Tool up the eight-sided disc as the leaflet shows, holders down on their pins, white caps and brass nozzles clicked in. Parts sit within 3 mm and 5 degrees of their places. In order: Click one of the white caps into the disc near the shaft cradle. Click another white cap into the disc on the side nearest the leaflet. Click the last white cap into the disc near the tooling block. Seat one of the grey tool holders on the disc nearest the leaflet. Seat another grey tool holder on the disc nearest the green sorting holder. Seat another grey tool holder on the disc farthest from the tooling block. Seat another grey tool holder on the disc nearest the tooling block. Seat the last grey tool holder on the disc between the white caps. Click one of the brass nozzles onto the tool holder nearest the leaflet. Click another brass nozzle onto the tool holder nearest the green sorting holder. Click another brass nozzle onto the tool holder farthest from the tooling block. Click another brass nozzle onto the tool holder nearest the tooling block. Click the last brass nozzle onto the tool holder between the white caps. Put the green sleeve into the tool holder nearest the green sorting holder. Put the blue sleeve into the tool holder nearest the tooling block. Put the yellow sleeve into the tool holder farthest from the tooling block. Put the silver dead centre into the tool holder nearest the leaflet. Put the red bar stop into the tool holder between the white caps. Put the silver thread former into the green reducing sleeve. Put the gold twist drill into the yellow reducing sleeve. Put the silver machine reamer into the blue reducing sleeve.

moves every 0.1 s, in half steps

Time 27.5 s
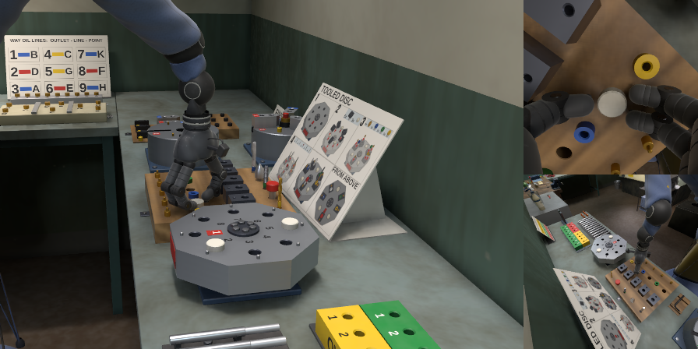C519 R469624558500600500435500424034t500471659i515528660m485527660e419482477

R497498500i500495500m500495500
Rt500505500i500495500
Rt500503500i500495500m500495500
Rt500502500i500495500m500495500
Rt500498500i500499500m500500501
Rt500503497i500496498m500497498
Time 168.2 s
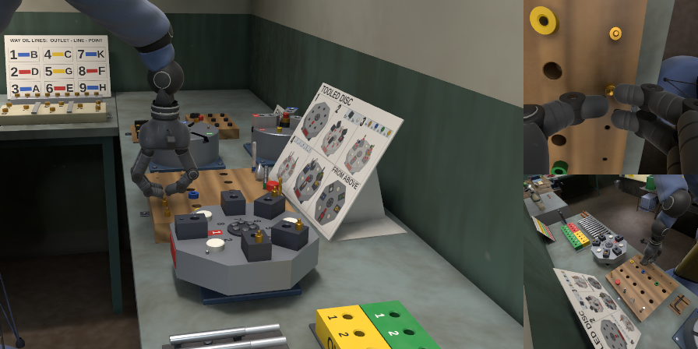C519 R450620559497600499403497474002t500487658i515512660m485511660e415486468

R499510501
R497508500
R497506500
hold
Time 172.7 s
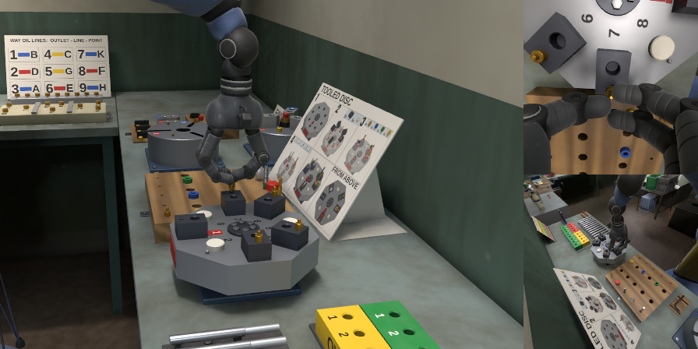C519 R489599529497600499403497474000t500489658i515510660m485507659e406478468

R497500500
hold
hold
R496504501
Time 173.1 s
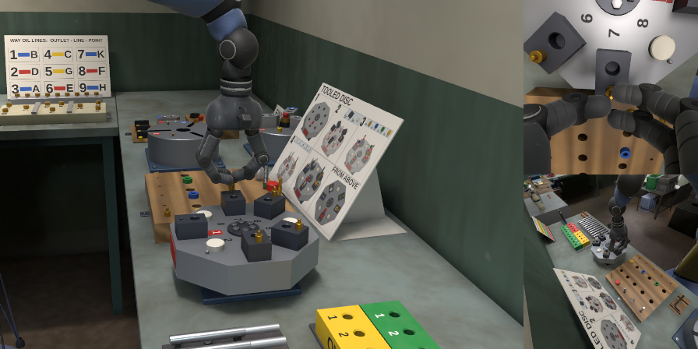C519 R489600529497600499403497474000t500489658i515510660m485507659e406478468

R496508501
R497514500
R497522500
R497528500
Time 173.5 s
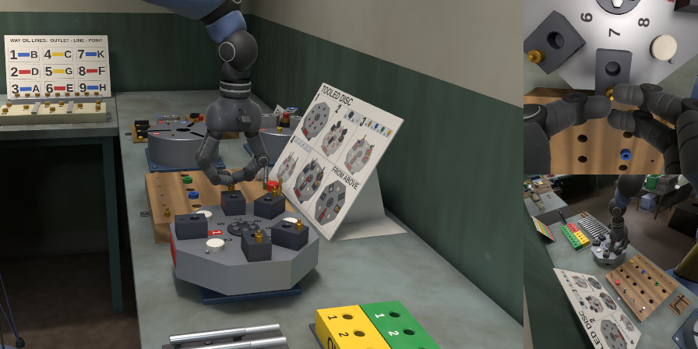C519 R489601529497600499403497474000t500489657i515511659m485507659e407479468

R496532498
R496530498
R494520500
R494510500
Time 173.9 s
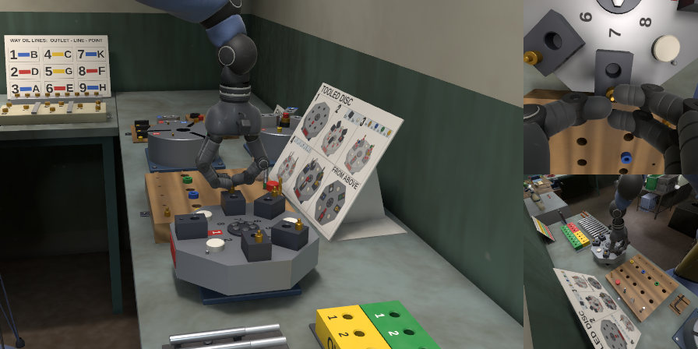C519 R489602529497600499403497474000t500490656i515511658m485507659e408480468

R494500500
R496496501
R497496500
R496496501
hold
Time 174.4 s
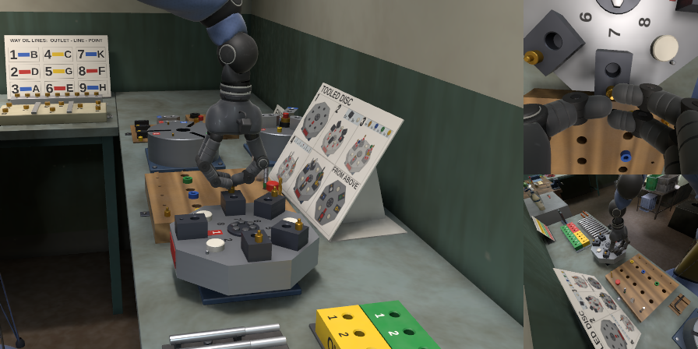C519 R489602529497600499403497474000t500490658i515510660m485507659e407479468

hold
R497496500i500497499
Rt500501500i500499500
R497494500t500499500i500501500m500501500
R496490501t500498500i500502500m500502500
R494480503
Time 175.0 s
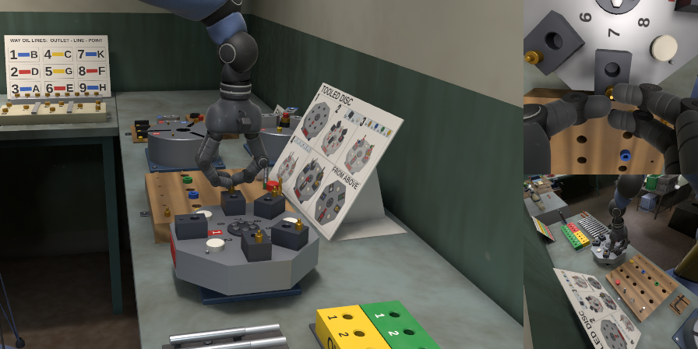C519 R489601529497600499403497474000t500489658i515511660m485508659e406479468

R486470505t500498500m500503500
R460468516m500503501
R434476529t500499500
R415492536
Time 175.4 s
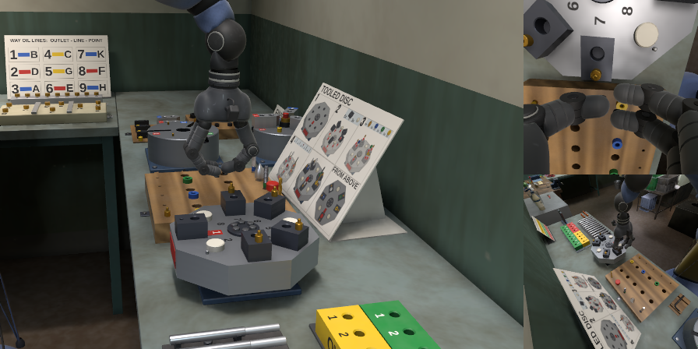C519 R481596532497600499403497474002t500487659i515512660m485511660e401476466

R411508537
R414526537
R418538536
R427554533
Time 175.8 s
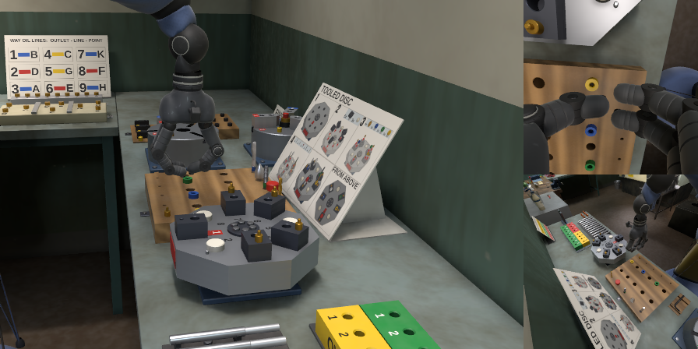C519 R463601540498600499403497474003t500487659i515512660m485512660e398479462

R438566528
R460566516e529536490
R477560508e527532494
R490542504e523528495
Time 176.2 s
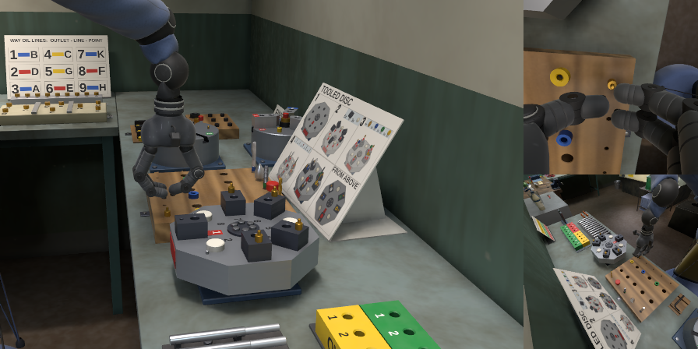C519 R454615544497600499403497475003t500487659i515512660m485512660e403486460

R494526503
hold
R497500500
hold
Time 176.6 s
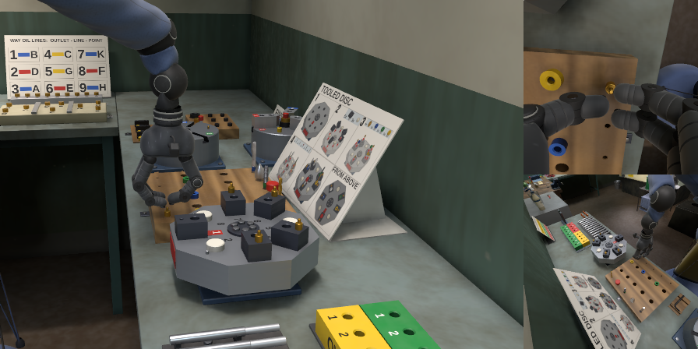C519 R454619544497600499403497474003t500487659i515512660m485512660e405488459

hold
R499500499
R499504499
R497508500
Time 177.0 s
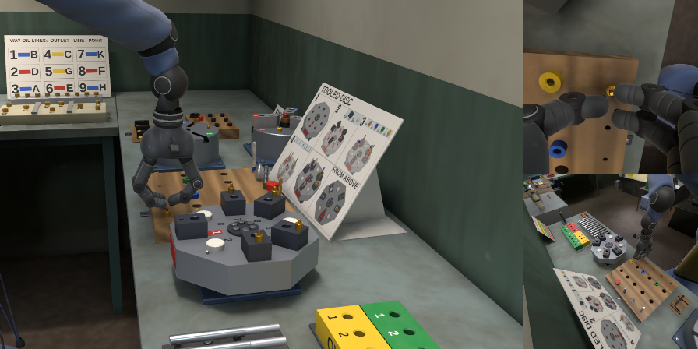C519 R454620544497600499403497474003t500487659i515512660m485512660e405488459

R497510500
R497508500
R496506501
hold
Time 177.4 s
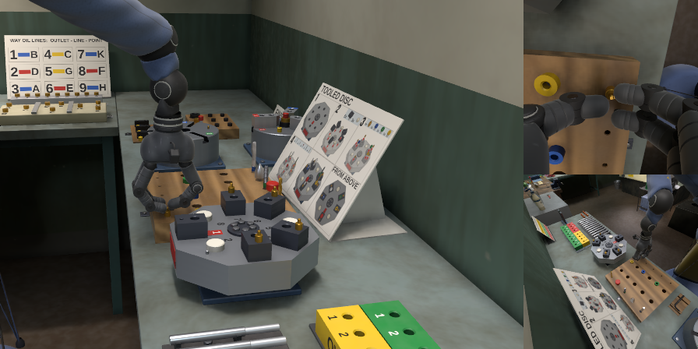C519 R454622544497600499403497474002t500487658i515512660m485512660e407490459

hold
R499498501
hold
hold
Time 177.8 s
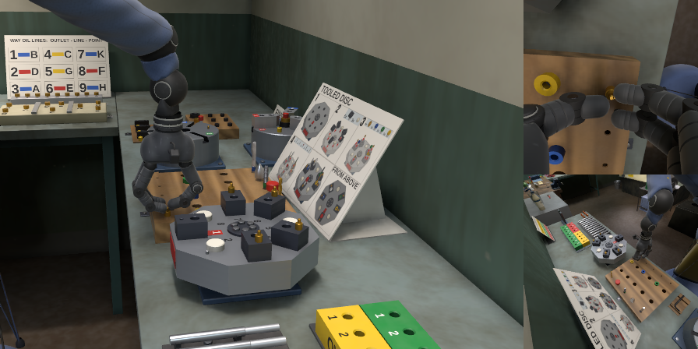C519 R454622544497600499403497474002t500487658i515512660m485512660e407490459

hold
Rt500504500i500495500m500495500
hold
Rt500504500i500495500
Rt500501499i500499499m500500499
Rt500502498i500498498m500500499
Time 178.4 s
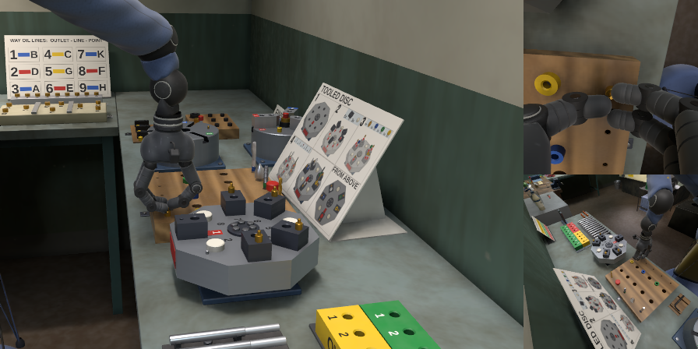C519 R454622544497600499403497474000t500489659i515510661m485507660e407490459

hold
Rt500503499i500497499m500499500
Rt500503499
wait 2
R497486500
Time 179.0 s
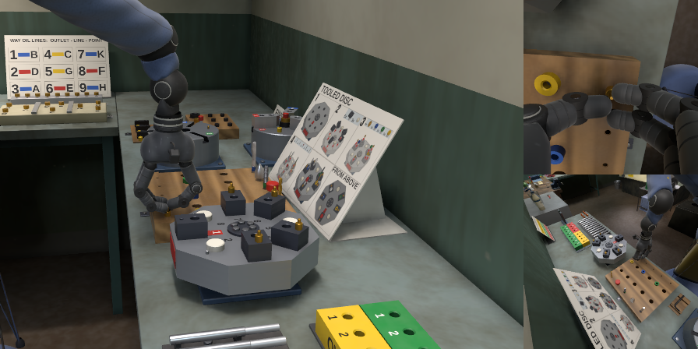C519 R454622544497600499403497474000t500489659i515510660m485507659e407490459

R497470500
R497454500
R500442494
R503426477
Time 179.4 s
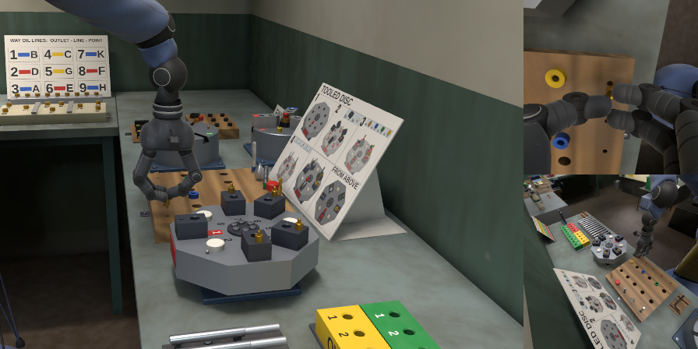C519 R454614543497600499403497474000t500490659i515510661m485507659e402485459

R510416458
R517420437
R521436420
R524454409
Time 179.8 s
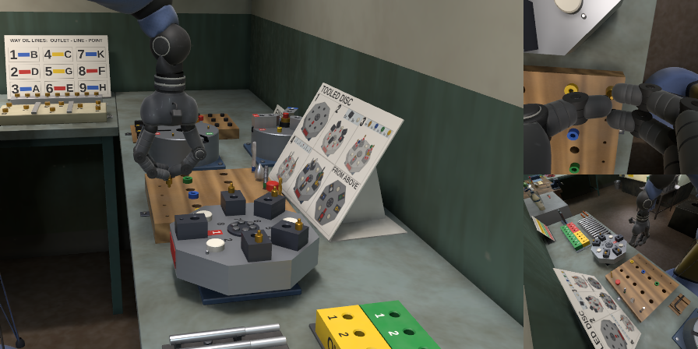C519 R458598530497600500403497474000t500490659i515510661m485507659e386478456

R525468405e451480494
R527478400
R526486399
R524498400
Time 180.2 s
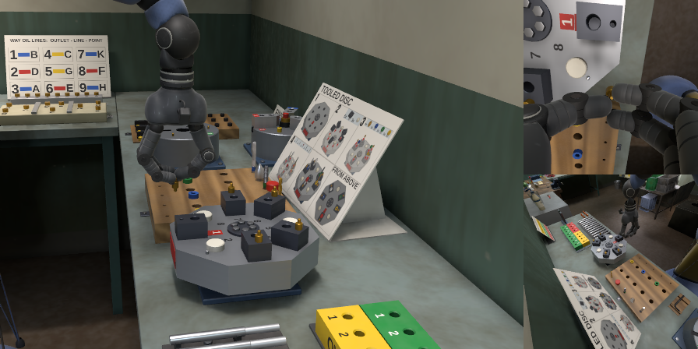C519 R464593509496600501403497474000t500490659i515510661m485507659e376475454

R523508407
R518518434
R510522463
R502514487
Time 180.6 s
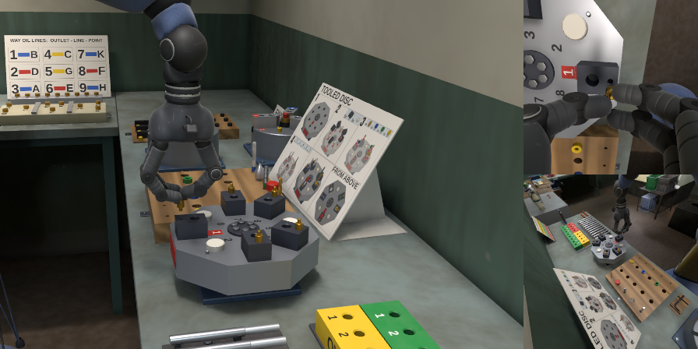C519 R468597494496600500403497475000t500490659i515510661m485507659e374476452

R499504499
hold
hold
R499500501
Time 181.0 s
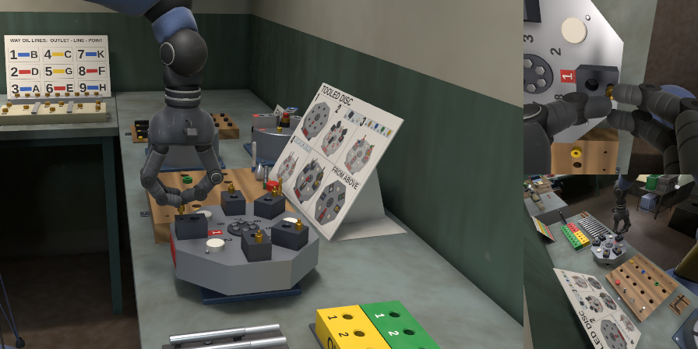C519 R468598494497600500403497475000t500490659i515510661m485507659e374476452

R499504501
R499504501
R499502501
R496500501
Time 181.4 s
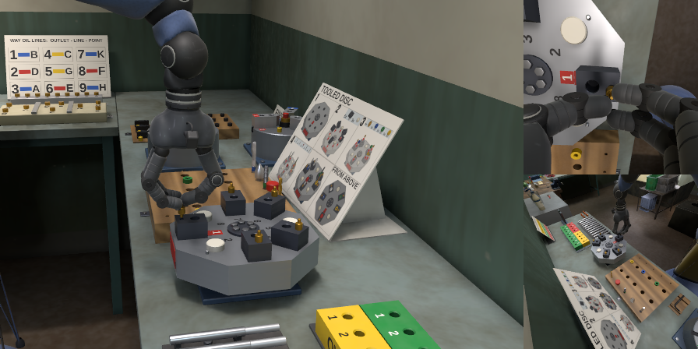C519 R468599494497600499403497475000t500490659i515510661m485507659e375477452

R496502501
hold
R499502501
hold
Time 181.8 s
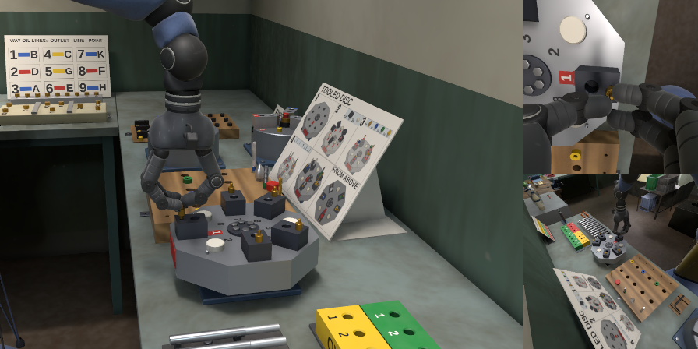C519 R468600494497600499403497475000t500490659i515510661m485507659e375477452

hold
hold
R497504500
R497510500
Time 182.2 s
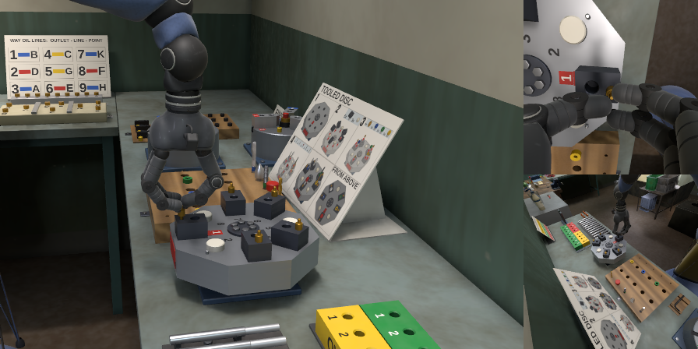C519 R468600494497600499403497475000t500490659i515510660m485507659e375477452

R496516501
R496522501
R497528500
R497532500
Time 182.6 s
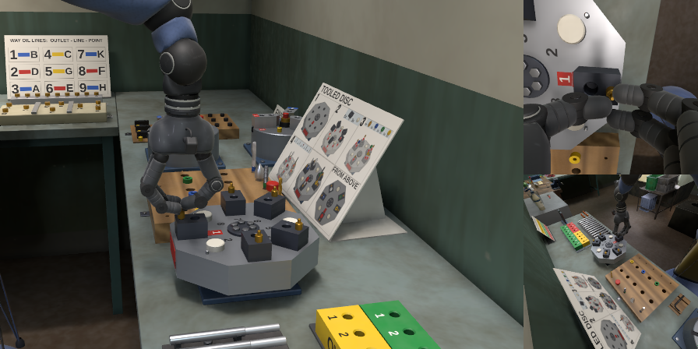C519 R468602494497600499403497474000t500490657i515511659m485507659e376479451

R497524500
hold
R497512500
R497502500
